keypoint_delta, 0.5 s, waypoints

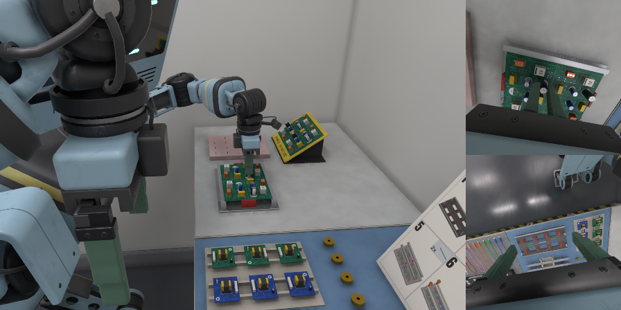R -99 224 250, 0 100 0, -10 0 100, 110. L 50 513 888, 2 100 0, 10 0 -100, 15. Base. Camera 570, 0 47 88, 100 -1 0

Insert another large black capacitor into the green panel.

R500500500 L501505500500500486497500516 B500500500
